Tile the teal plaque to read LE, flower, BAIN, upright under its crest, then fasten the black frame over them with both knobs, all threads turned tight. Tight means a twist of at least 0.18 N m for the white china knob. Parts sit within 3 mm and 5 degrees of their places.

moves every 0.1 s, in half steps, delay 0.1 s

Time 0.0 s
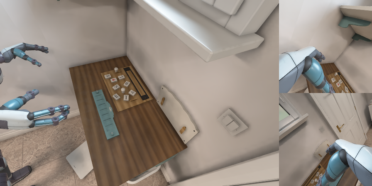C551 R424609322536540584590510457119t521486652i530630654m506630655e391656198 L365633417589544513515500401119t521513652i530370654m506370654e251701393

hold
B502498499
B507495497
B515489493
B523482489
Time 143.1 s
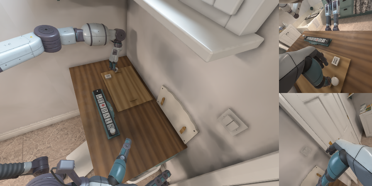C551 R513609273553540575578510439119t521486652i530630654m506630655e454656160 L466688470503598519516481597044t522474653i534410655m509410654e381611427

L501546541
L501534521
hold
hold
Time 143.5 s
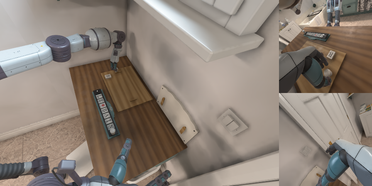C551 R513610273553540575578510439119t521486652i530630654m506630655e454656160 L466695478502598520511480597044t522474653i534410655m509410654e396618416

hold
hold
hold
hold
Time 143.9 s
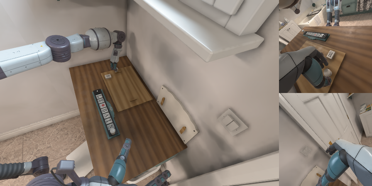C551 R513609273553540575578510439119t521486652i530630654m506630655e454656160 L466695478502598520512480597044t522474653i534410655m509410654e396618416

hold
L505512497502500499500
L510526497t500498500i500502500m500501500e540520462
L507532496t500495500i500505500m500505500e535522465
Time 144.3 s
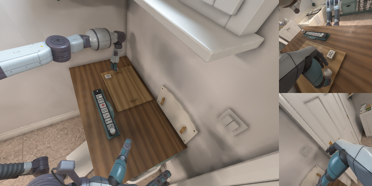C551 R513609273553540575578510439119t521486652i530630654m506630655e454656160 L466697478502598521512479597044t522474653i534410655m509410654e396619416

L506520494t499492500i500508500m500508500
L498508501t499490500i500510500m500510500
Lt500490500i499505500m500506500
Lt500497500i499506500m500505500
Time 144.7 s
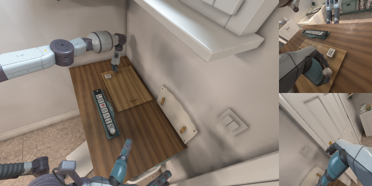C551 R513610273553540575578510439119t521486652i530630654m506630655e454656160 L467700477503598521512479597025t521465653i534420655m509420654e401622412

Lt501498499i499503499m500502499
Lt501489497i499508498m500506498
Lt502478493i499510496m500509496
Lt502482494i499508497m500507497
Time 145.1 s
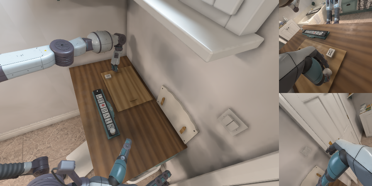C551 R513610273553540575578510439119t521486652i530630654m506630655e453656160 L467700477503598521512479597020t521463653i533422654m509423654e401622411

Lt501495499i499502500m500502499e486500508
Lt500503501i500499501m500499500
Li500499500
Lt500503500i500499500m500498500
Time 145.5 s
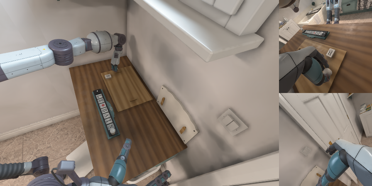C551 R513609273553540575578510439119t521486652i530630654m506630655e454656160 L467700477503598521511479597022t521464653i534421655m509422654e400622413

Li500498500
Lt500504500i500496500m500496500
L500500500t500507500i500491500m500493500
Lt500508500i500490500m500491500
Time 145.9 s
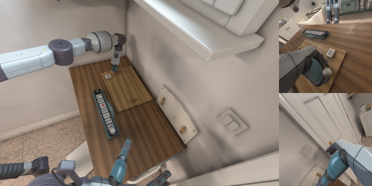C551 R513609273553540575578510439119t521486652i530630654m506630655e454656160 L467700477502598521512479597028t521467653i534418655m509419654e400622413

Li500494500
Lt501502500
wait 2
L500498500
L500494500
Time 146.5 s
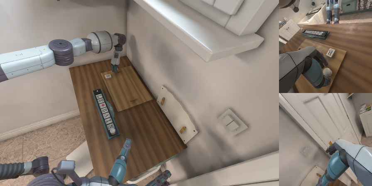C551 R513609273553540575578510439119t521486652i530630654m506630655e454656160 L467700477502598521512479597043t521474653i534410655m509411654e400622413

L500486500
L500482500499496498500
L500482500499482498500
L498488501500466500500e453484535
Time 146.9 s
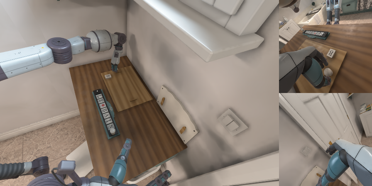C551 R513610273553540575578510439119t521486652i530630654m506630655e454656160 L467698477502598521511479597043t521473653i534410655m509411654e396620416

L498490501500446500500e437484547
L499490503499432498500e422486552
L499492503499424498500e413490553
L499494503499422498500e410490548
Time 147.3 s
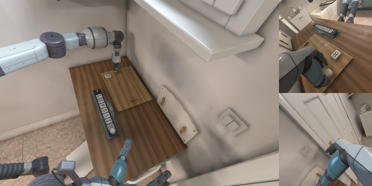C551 R513610273553540575578510439119t521486652i530630654m506630655e453656160 L467695477495598521478478595043t521473653i534410655m509411654e385617424

L500498500498422497500
L501498502500422496500
L503500501501420497500e420486534
L501502502501420497500
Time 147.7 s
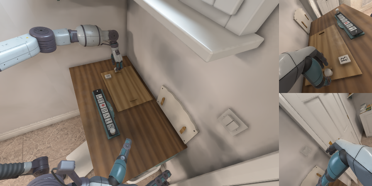C551 R513609273553540575578510439119t521486652i530630654m506630655e453656160 L466694477485598515432478571043t521473653i534410655m509411654e368616432

L502502503501420497500
L502500503500420496500e442478521
L501502502501422497500
L499502503501422497500
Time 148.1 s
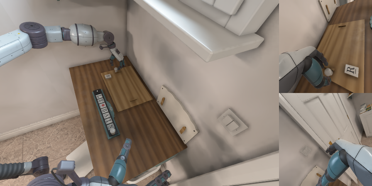C551 R513609273553540575578510439119t521486652i530630654m506630655e453656160 L467695478479598505405479524043t521473653i534410655m509411654e355612437

L499502503501422497500
L500500504501420497500e476472507
L499500503500420500500
L499500503500422500500
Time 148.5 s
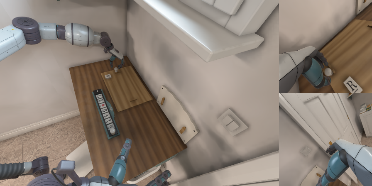C551 R513609273553540575578510439119t521486652i530630654m506630655e453656160 L467695478480598493406479471043t521473653i534410655m509411654e349607439

L499500503503426501500e504480500
L498502501503432501500
L499500503503446501500
L499502503500462500500e512490497
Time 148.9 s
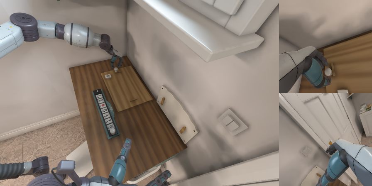C551 R513609273553540575578510439119t521486652i530630654m506630655e454656160 L467695478486598484433479429043t521473653i534410655m509411654e349603439

L501500502500480500500
hold
hold
hold
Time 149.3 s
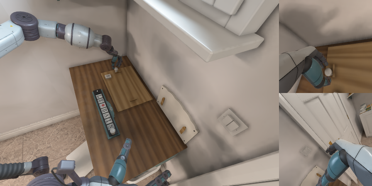C551 R513609273553540575578510439119t521486652i530630654m506630655e454656160 L467695478489598482447479418043t521473653i534410655m509411654e350601438

hold
L501514502501502502500
L503528501t500498500i500502500m500501500
L503536501t500494500i500505500m500504500
L501530502t500491500i500508500m500508500
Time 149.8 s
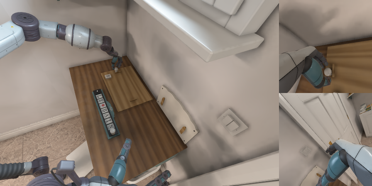C551 R513609273553540575578510439119t521486652i530630654m506630655e454656160 L467697478488598483446479419042t522473653i534411655m509411654e352603438

L500518500t500490500i500510500m500510500
Lt500497500i500501500m500503500
Lt500495498i499502499
Lt501485495i499506497m499504497
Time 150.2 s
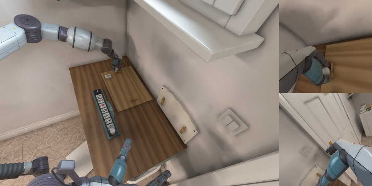C551 R513609273553540575578510439119t521486652i530630654m506630655e454656160 L467701478488598483446479419028t521466654i534418655m509418655e353604438

Lt502477493i499512497m499510496
Li499511497
Lt502479494i498513497m500511496
Lt502479494
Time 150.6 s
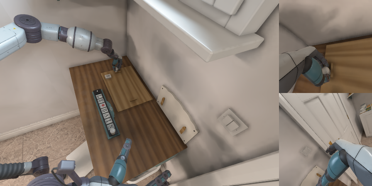C551 R513609273553540575578510439119t521486652i530630654m506630655e454656160 L467701478488598483446479419024t521463652i534418654m509418654e352604438

hold
Lm499511496
hold
L497488495
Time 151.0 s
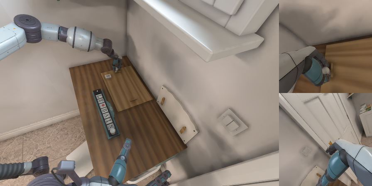C551 R513609273553540575578510439119t521486652i530630654m506630655e454656160 L467701478488598483446479419024t521463652i534419654m509418654e352604438

L493464485500498500500
L484444465500490500500
L470438439500474500500e459464509
L459450417500460500500e460464508
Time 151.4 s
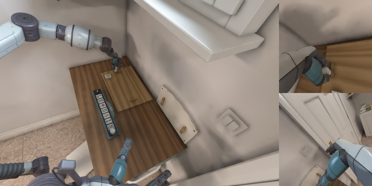C551 R513610273553540575578510439119t521486652i530630654m506630655e454656160 L466696475489598482448479417024t521463652i534419655m509418654e349602439

L453470407500446500500
L450488402499440503500
L449494400499436503500
L449494400499436503500e496494500
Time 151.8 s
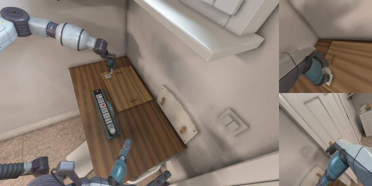C551 R513609273553540575578510439119t521486652i530630654m506630655e454656160 L457688457496598480478480404024t521463652i534419655m509418654e341597440

L448494398498436501500e506494499
L450494397498436501500e511494498
L449494396498436504500e515496498
L450500402498440504500e521502497
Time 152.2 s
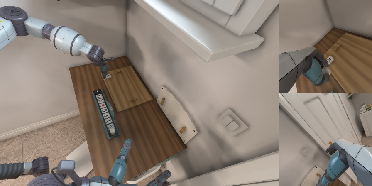C551 R513609273553540575578510439119t521486652i530630654m506630655e454656160 L447687437507598480521479404024t521463652i534419655m509418654e340596440

L456506407499448503500e521504497
L462520422499460503500
L471532440498476504500
L480532463
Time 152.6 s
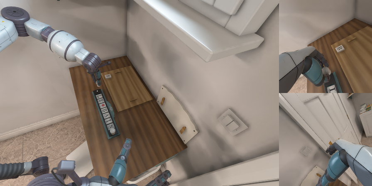C551 R513609273553540575578510439119t521486652i530630654m506630655e453656160 L439688419513598484554479418024t521463652i534419655m509418654e343597440

L492520484
hold
L500500500500498500500
hold
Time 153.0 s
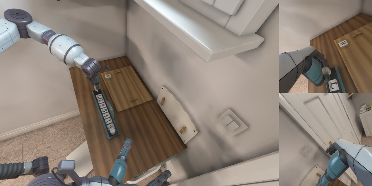C551 R513609273553540575578510439119t521486652i530630654m506630655e453656160 L436692414513598483557479421024t521463652i534419655m509418654e344599439

hold
hold
hold
L502506499501500502500
L503510498504500502500
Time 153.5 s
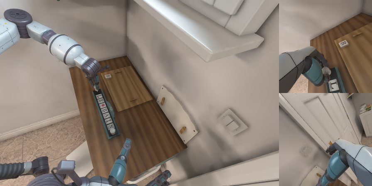C551 R513609273553540575578510439119t521486652i530630654m506630655e453656160 L436692414513598483558479421024t521463652i534419655m509418654e344599439

L502512499
L502508499
L499508498
L499508498
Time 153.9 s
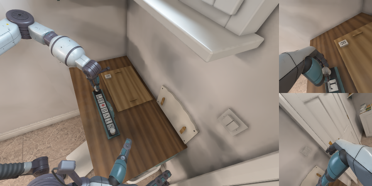C551 R513610273553540575578510439119t521486652i530630654m506630655e453656160 L437694414512598485558481421024t521463652i534419655m509418654e346599439

L500510500
L500508500
L500508500
L500508500
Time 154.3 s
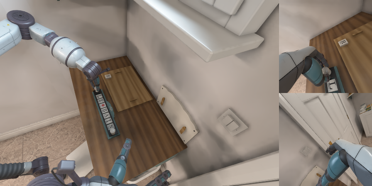C551 R513610273553540575578510439119t521486652i530630654m506630655e453656160 L437696414512598485558481421024t522463652i534419655m509419654e346600439

hold
hold
hold
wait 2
L498504501500526500500e489492502
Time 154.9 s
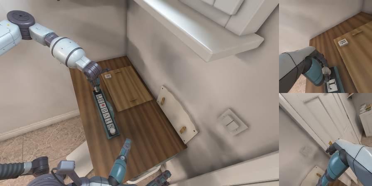C551 R513609273553540575578510439119t521486652i530630654m506630655e453656160 L437696414512598485558481421024t521463652i534419655m509419654e347601439

L500504500500554500500
L500504500499584498500
L500504500497604499500e435492509
L500504500499616498500
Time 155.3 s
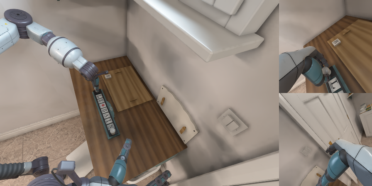C551 R513610273553540575578510439119t521486652i530630654m506630655e453656160 L437696414505598482522481404024t522464652i534419655m509419653e338599440

L499504498499618498500e417496506
L499504498499614498500
L499504498497610499500i498513496
L499504498497602499500e433502501
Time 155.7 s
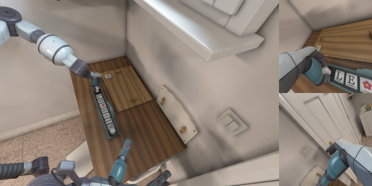C551 R513609273553540575578510439119t521486652i530630654m506630655e453656160 L436696414490598484447481417024t522463652i534419655m509419653e324599441

L498504497496596498500
L498504497498590497500
L498504497499584498500e474494499
L496504498497580499500
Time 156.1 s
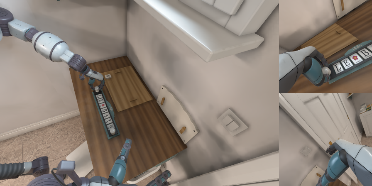C551 R513609273553540575578510439119t521486652i530630654m506630655e454656160 L436696414483598494407482467024t521463652i533419654m508419653e316598441

L497504499497576499500
L497504499497574499500
L497504499498574501500
L497504499498576501500
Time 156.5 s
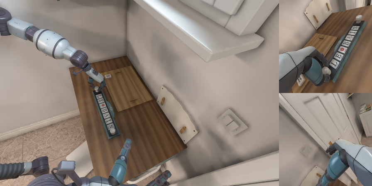C551 R513609273553540575578510439119t521486652i530630654m506630655e454656160 L436696414482598502402482512024t521463652i533419654m508419653e316598441

L497504499498576501500e522522501
L497504499498578501500
L497504499498582501500
L496504500499590503500
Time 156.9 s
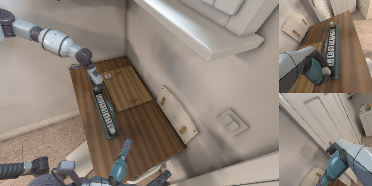C551 R513609273553540575578510439119t521486652i530630654m506630655e453656160 L436696414486598511421482559024t521463652i533419654m508419653e320601441

L496504500499598503500
L496504500499606503500
L496502500498612501500e579504495
L497502502499616503500
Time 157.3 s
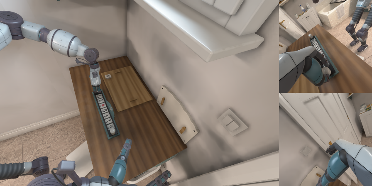C551 R513610273553540575578510439119t521486652i530630654m506630655e453656160 L436696414496598518474481595024t521463652i533419654m508419653e330603441

L497502502501618502500e578496490
L497502502501618502500
L498502501501618502500e565492489
L499502503502618503500
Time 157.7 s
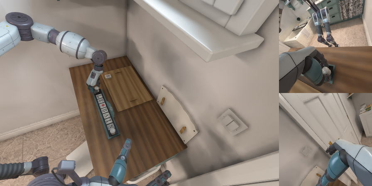C551 R513609273553540575578510439119t521486652i530630654m506630655e453656160 L437696414511598516551481584024t521464653i533419654m508419653e344603439

L499502503503616501500e541486491
L499502503503602501500
L499502503501582502500
L498502501501550502500
